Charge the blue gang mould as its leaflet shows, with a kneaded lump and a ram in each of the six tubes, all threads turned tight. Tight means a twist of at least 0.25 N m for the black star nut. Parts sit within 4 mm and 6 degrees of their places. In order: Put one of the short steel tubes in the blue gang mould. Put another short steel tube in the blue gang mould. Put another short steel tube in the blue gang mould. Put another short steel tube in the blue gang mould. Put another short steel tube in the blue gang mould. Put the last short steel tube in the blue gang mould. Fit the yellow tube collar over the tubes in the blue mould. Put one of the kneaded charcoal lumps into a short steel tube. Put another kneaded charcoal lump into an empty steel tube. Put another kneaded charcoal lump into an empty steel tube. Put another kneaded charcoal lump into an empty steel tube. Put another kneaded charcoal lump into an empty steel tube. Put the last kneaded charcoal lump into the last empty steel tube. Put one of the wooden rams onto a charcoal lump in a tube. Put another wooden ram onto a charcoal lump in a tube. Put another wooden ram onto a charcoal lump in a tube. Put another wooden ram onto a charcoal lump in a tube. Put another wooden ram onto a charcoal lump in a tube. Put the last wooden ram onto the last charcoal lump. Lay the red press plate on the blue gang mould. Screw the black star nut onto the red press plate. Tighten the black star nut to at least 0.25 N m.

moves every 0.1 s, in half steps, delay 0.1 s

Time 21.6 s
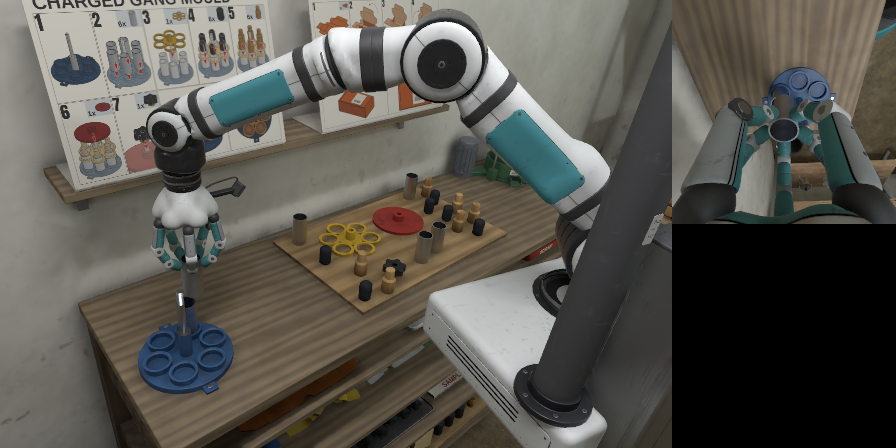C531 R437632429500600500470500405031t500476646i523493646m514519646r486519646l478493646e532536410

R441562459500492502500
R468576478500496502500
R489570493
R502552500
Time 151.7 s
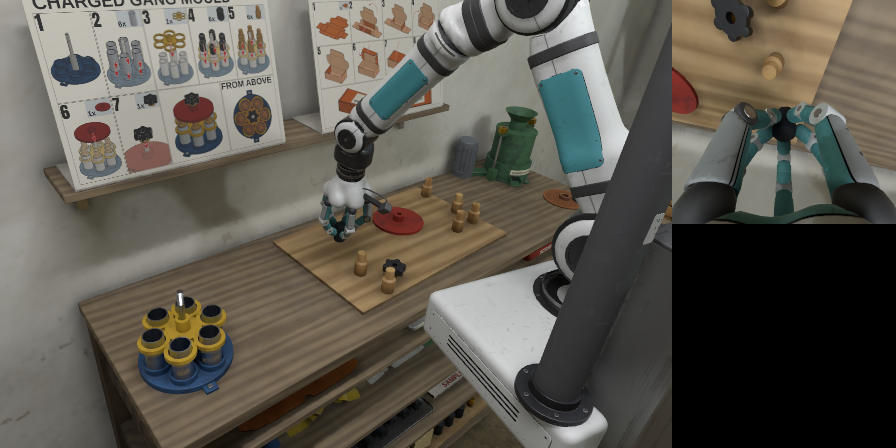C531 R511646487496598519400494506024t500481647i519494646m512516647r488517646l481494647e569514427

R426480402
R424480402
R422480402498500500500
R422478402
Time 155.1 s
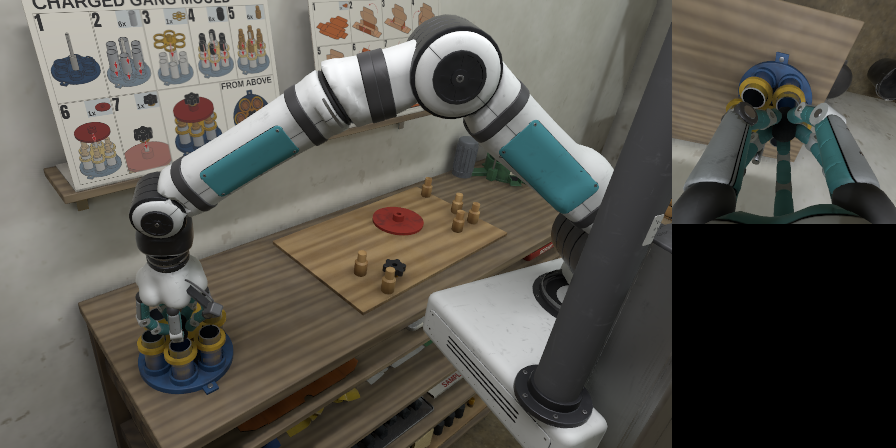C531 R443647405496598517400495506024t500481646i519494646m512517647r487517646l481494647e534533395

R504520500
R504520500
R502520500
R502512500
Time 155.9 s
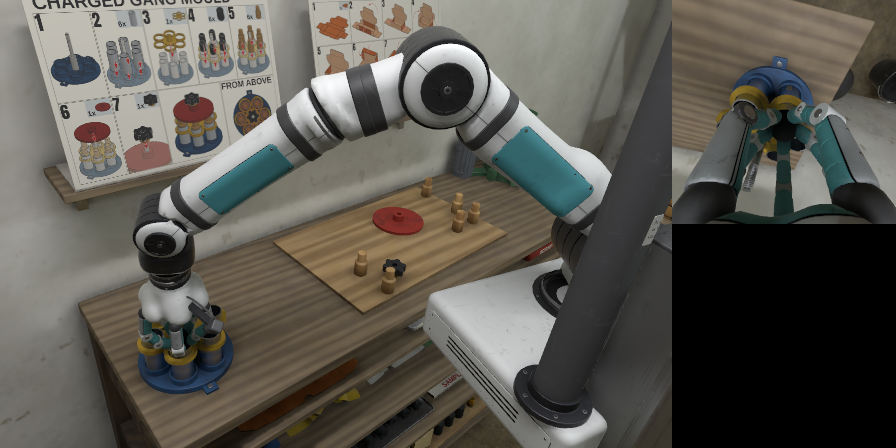C531 R443653405496598517400495506024t500481646i519494646m512517647r487517646l481494647e532535395

R502500500t500499500i499500500m500499500r500499500l501500500
Ri501500500m500501500r500501500l499500500
hold
Rt500500499i501500499m500501499r500501499l499500499
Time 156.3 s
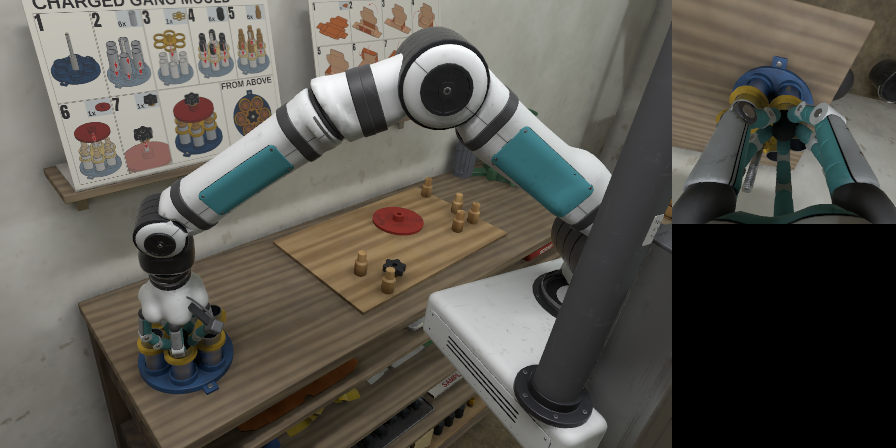C531 R443653405496598517400495506028t500479647i520494647m513518648r486518647l480494647e532535395

R504494500t500499499i501500499m501501499r499501499
R504476500t500496500i504499500m502503500r498503500l496499500
R506454502m502503500r498503500l497499500
R515428513r499502500l497499500
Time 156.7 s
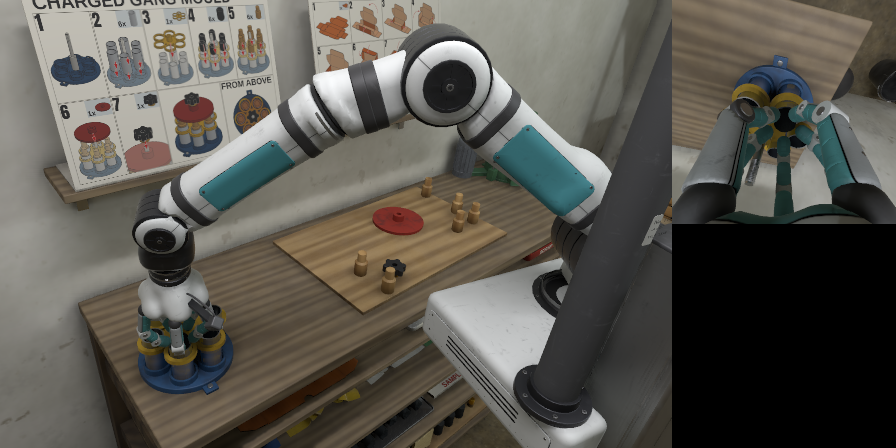C531 R443648405496598517400495506033t500476646i523493646m514520647r485521646l477493647e534533395

R528412528i501499500
R550416550498500500500t500499500r501499500
R570436569
R583466582496498498500
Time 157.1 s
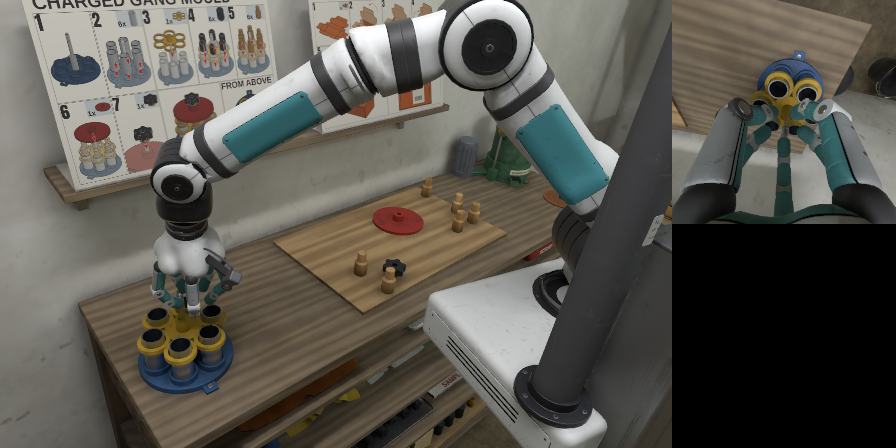C531 R453632415495599516400494506035t500475646i524492646m515521647r485521646l476492647e546521400

R587494587496496498500m500499500
R589514589494496496500
R587522589494496496500
R587526589494494496500
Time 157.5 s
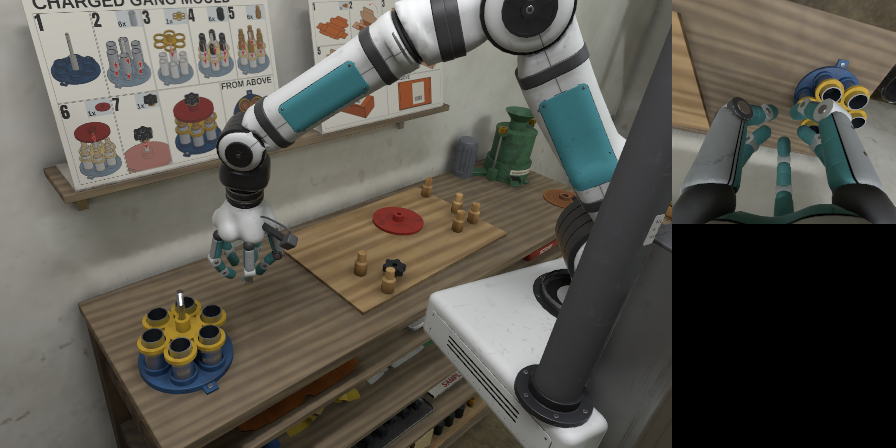C531 R472634434496599511400496503034t500475646i524492646m515521647r485520646l476492647e557514407

R587526589494494496500
R589526587494496496500
R589524587496496498500
R589526587496496498500
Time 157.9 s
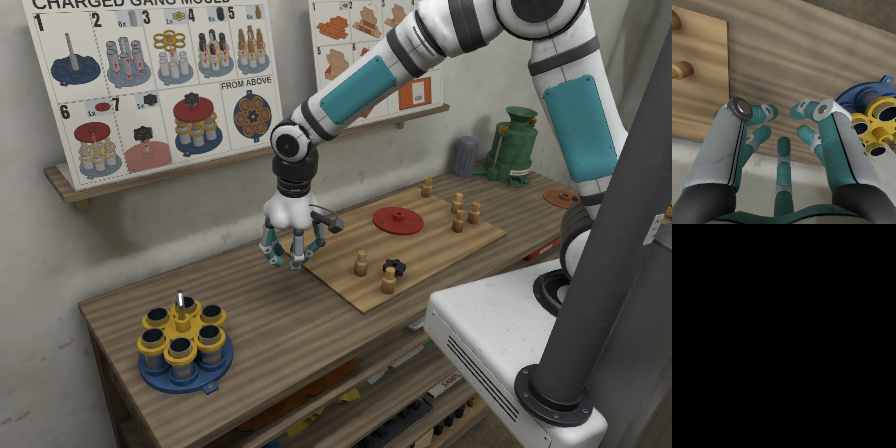C531 R489639451497600507400497500034t500475646i524492646m515520647r485520646l476492647e562512413

R587526587494496496500
R587526587494494496500
R587526585496494496500
R585524581498496496500
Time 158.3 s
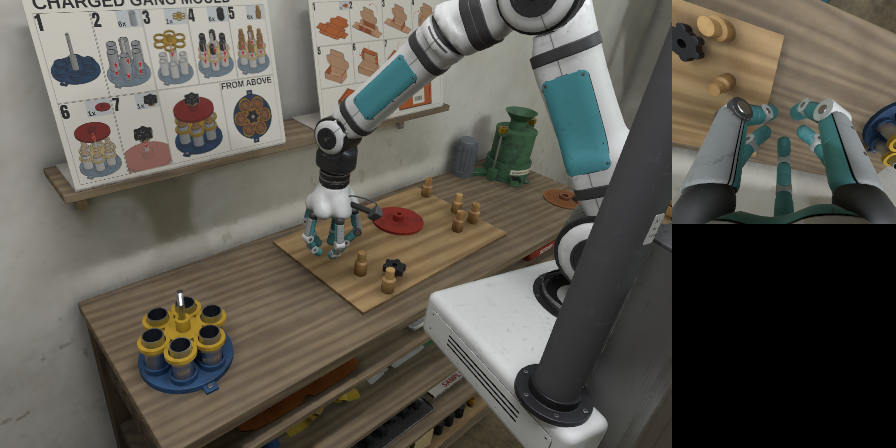C531 R510646472499600501400499495034t500475646i524492646m515520647r485520646l476492647e568513424

R576520574498498498500
R563518561
R550518548
R533520531
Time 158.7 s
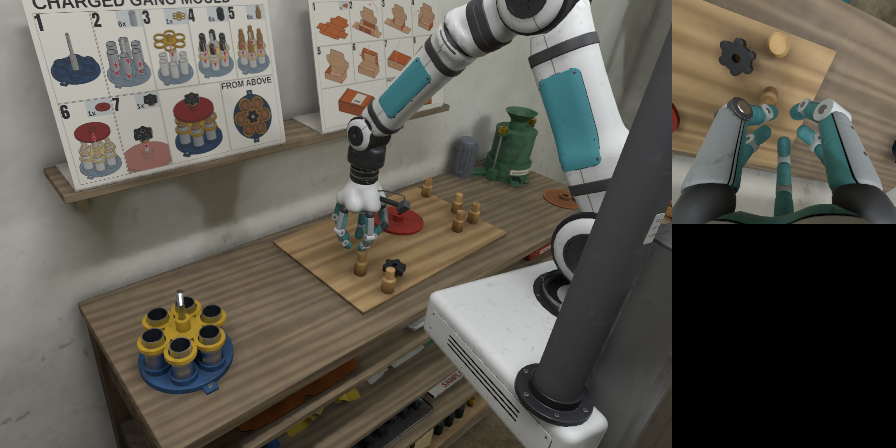C531 R523650484500600499400500494034t500475646i524492646m515520647r485520646l476492647e570514430

R520522518
R511514507
hold
hold
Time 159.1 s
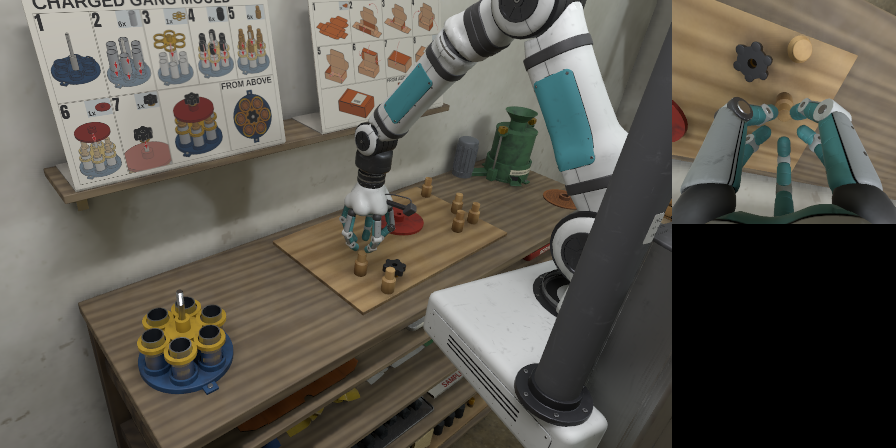C531 R527654488500600500400500494034t500475646i524492646m515520647r485520646l476492647e571516434

hold
hold
R502516498
R504534498
R504538498
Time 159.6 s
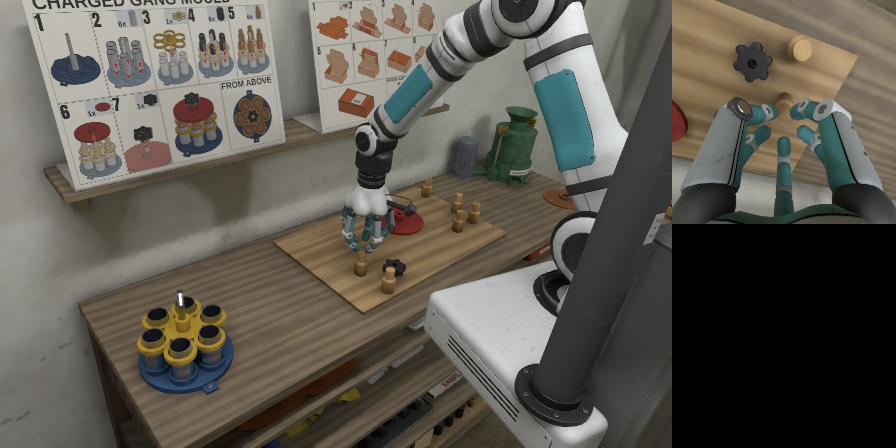C531 R527655488500600500400500494034t500475646i524492646m515520647r485520646l476492647e570517435

R504532500
R502518498
hold
hold
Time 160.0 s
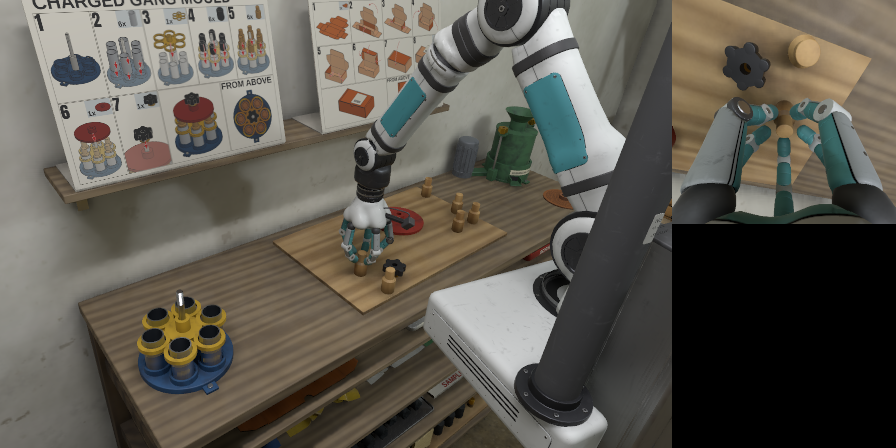C531 R527662487500600500400500494034t500475646i524492646m515520647r485520646l476492647e567520438

R504498500
hold
hold
R502500500t500503500i497501500m497497500r502498500l504501500
Rt500507500i494502500m495494500r504495500l507502500
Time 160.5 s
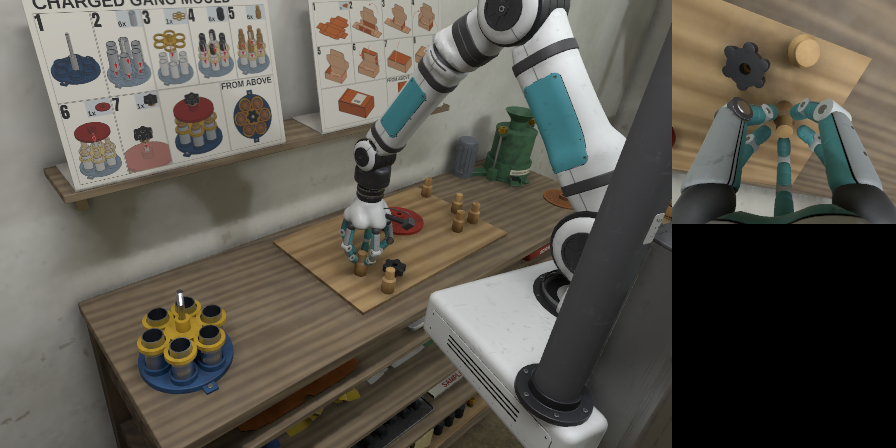C531 R527662487500600500400500494034t500475646i524492646m515520647r485520646l476492647e567520438

Rt500510500i491503500m494491500r506492500l510503500
Rt500511500i489503500r507491500l511503499
Rt500505500i495501500m496495499r503496500l506502499
Rt500499500i497501500m499499499r500500499l501500500
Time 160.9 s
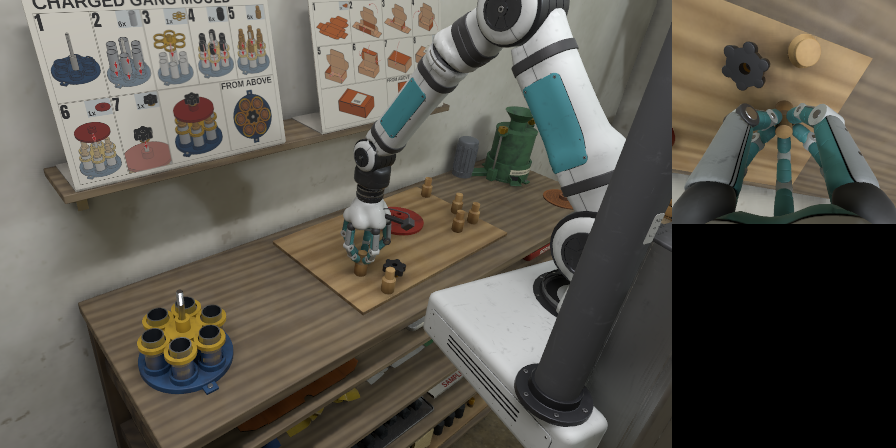C531 R527662488500600500400500494018t500484647i516495647m511514648r490514648l484495648e567520438

Rt500504497i495502496m495494495r503495496l506502496
R500498498t500508495i491503494m493490493r506491494l511503494
R491484491t500510495i488504492m491487492r508488493l514505492
R476470480m492488493
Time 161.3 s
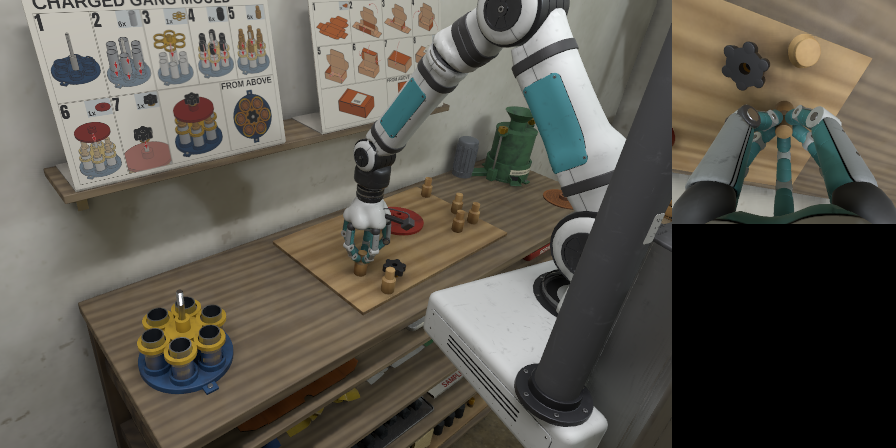C531 R527662487500600500400500494017t500484647i515495647m510513647r490514646l484495647e567520438

R449466464
R422468448500498500500i489503494
R407468437500494500500
R400466434500492500500
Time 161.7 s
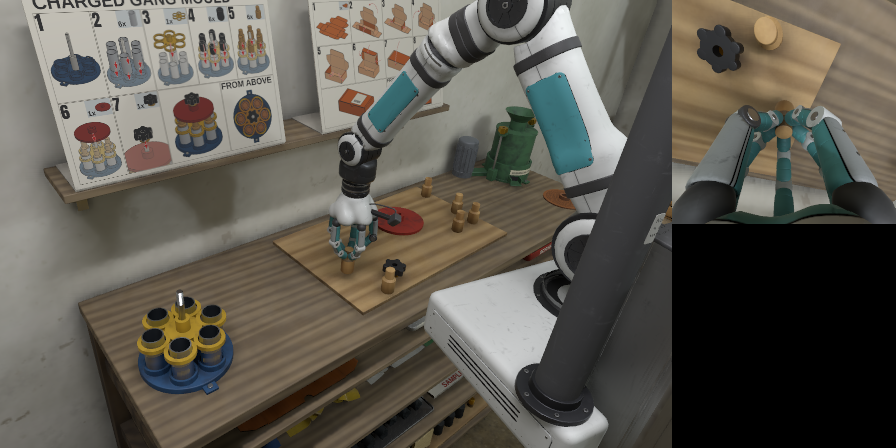C531 R516656480500600500400500494016t500484646i515495646m509513647r490513646l485495647e564518432

R400462434500492500500
R400460434498490500500
R400460432498490502500
R400460432498490502500
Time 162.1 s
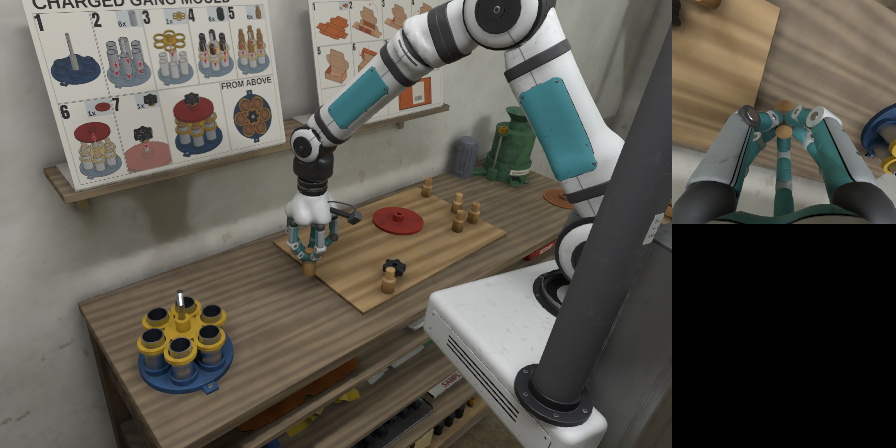C531 R490648465501600500401501486016t500484646i515495646m509513647r490513646l485495647e555519423

R400460432500490502500
R398460434500490502500
R398462434498490500500
R400466434498490500500
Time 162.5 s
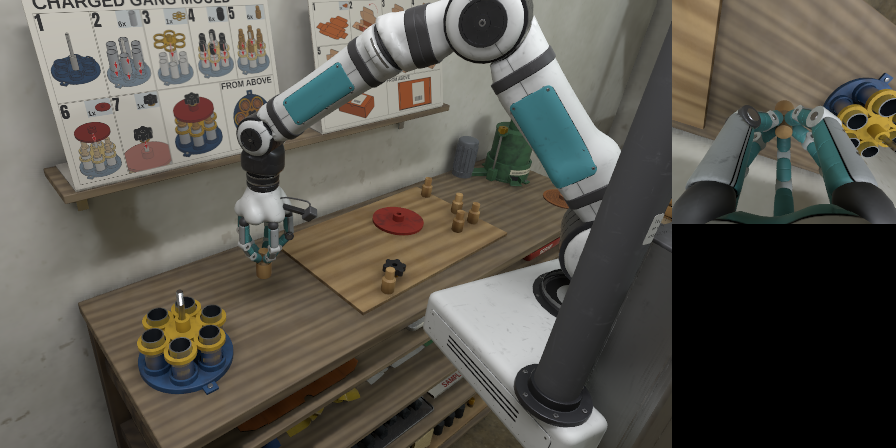C531 R467639451500600501402501479016t500484646i515495646m509513647r490513646l485495647e546524417

R405474435500492502500
R411484439500494502500
R428498450
R445512460
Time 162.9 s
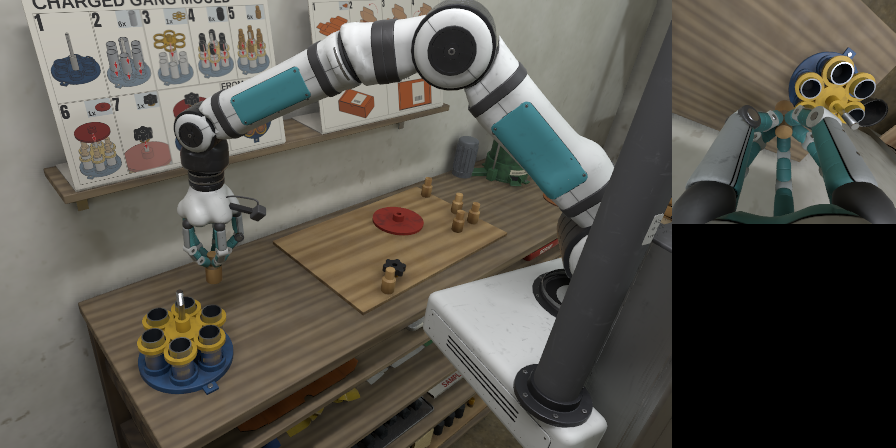C531 R446635438501600500403501474016t500484646i515495646m509513647r490513646l485495647e536533413

R464520475
R481522483
R493512493
R500502498
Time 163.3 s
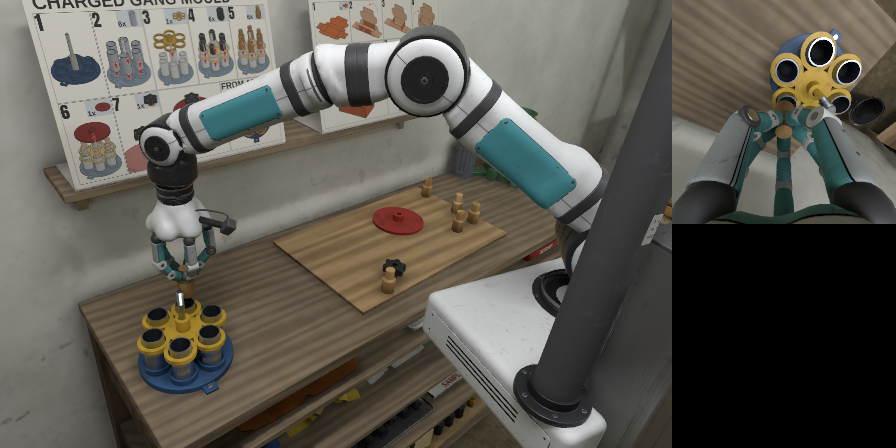C531 R439639433501600500404501474016t500484646i515495646m509513647r490513646l485495647e532538412

hold
hold
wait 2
Rr508490493l513506492
hold
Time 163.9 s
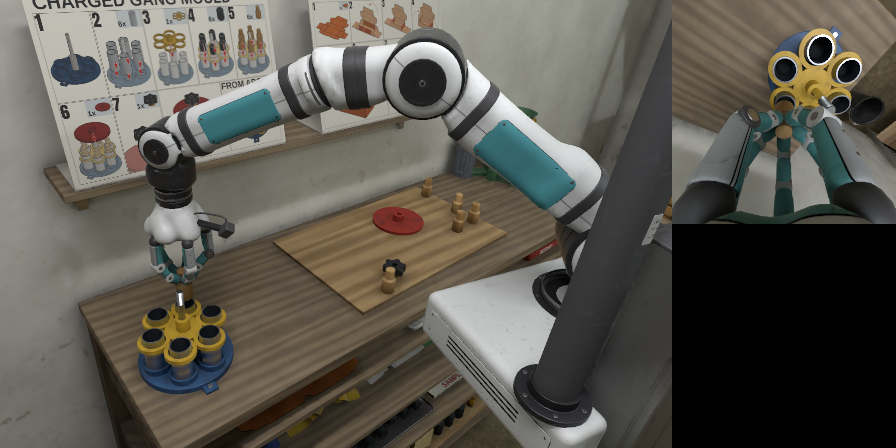C531 R439640433500600500403500474016t500484646i515495646m509513647r490513646l485495647e531538412

hold
R502506496502500500500
R502514494504500500500
R502518496
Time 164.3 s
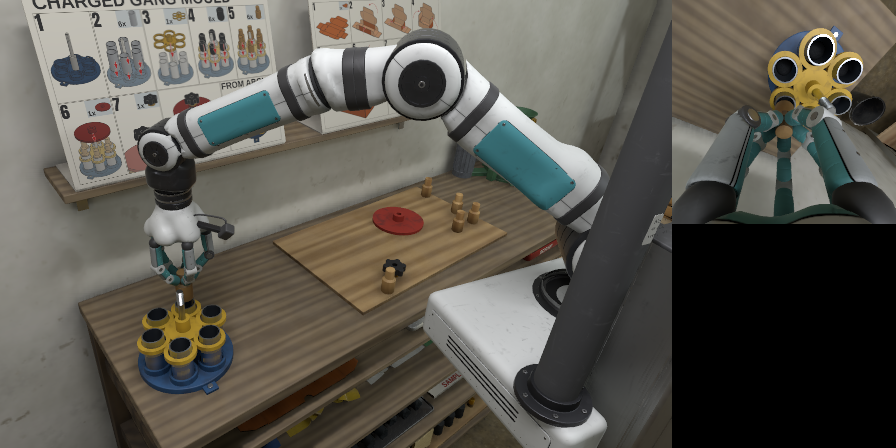C531 R439642432501600501403501474016t500484646i515495646m510513647r490513646l485495647e531539411

R502516498
R504524500
R504530500
R504528500
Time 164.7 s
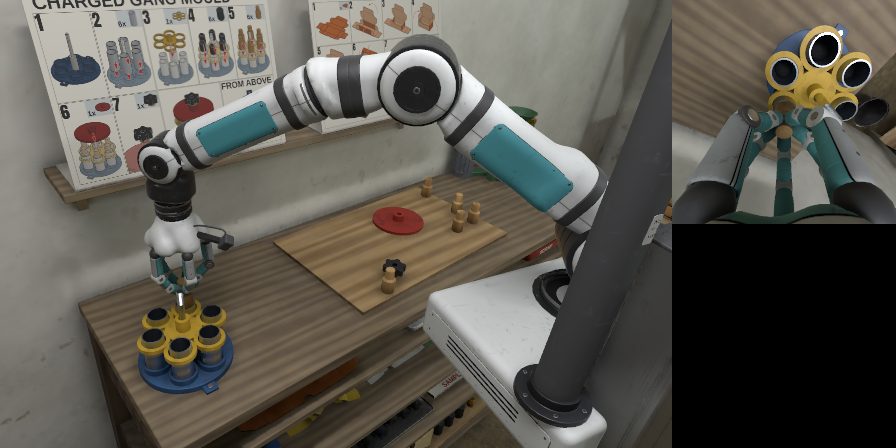C531 R439647432501600502403501474016t500484646i515495646m510513647r490513646l485495647e529541412

R502518500
R504508498
hold
hold
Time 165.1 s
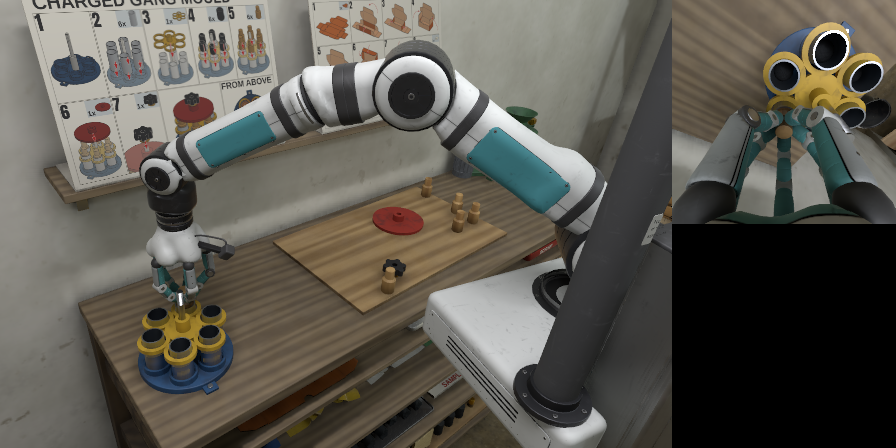C531 R439650432501600502403501474016t500484646i515495646m510513647r490513646l485495647e528542412

hold
R502498500t500507496i492502496m494492495r506492495l510504494
R502500500t500502499i497501499m498497499r502497499l504501499
Rt500499500i501500500m500501500r500501500l499500500
hold
Ri501500499m500501499r500501499l499500499
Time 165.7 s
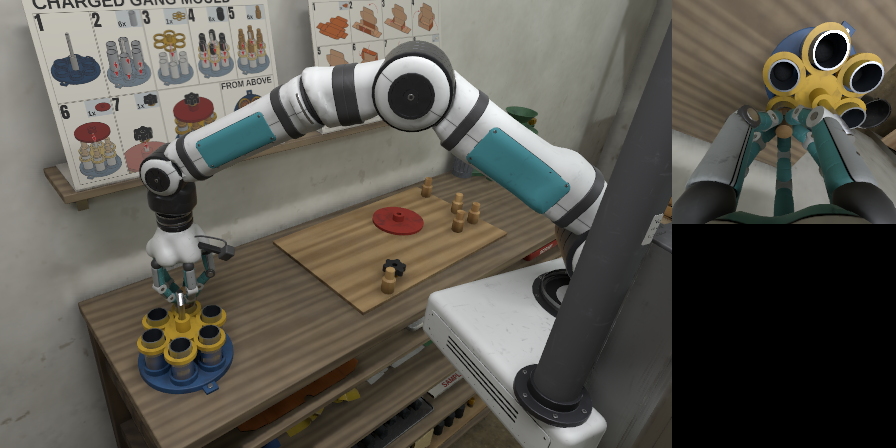C531 R438651432501600502403501474019t500483647i516495647m510514648r490514647l483495647e528543412

R504494500t500499499m501500499r499500499
R508478501t500497500i503499500m502502500r498502500l497499500
R516460505t500492500i506498500m505506500r496506500l494498500
R543450515i507498500r496506500l493498500
